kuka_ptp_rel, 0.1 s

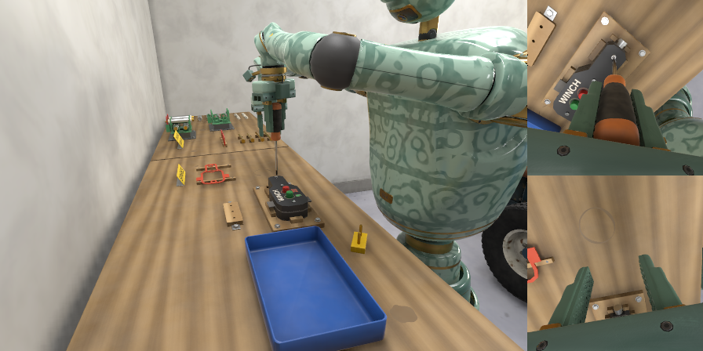R joints 123 71 -105 125 136 -111 -2, 400 -315 148, 0 0 -100, -100 -2 0, 50. L joints 112 -11 -82 73 142 -122 65, 425 -129 204, 0 0 -100, -89 -45 0, 29. Torso joints 274. Base. Camera 611 670 375, -17 -92 -35, -98 20 -5

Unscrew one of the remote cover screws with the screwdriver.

R: PTP_REL {A1 -0.04, A2 0.00, A3 0.00, A4 -0.06, A5 -0.03, A6 0.02, A7 -0.07}
L: PTP_REL {A1 -2.03, A2 -0.29, A3 2.31, A4 0.11, A5 -0.49, A6 -3.19, A7 -10.26}
L: GRIP(0.0)
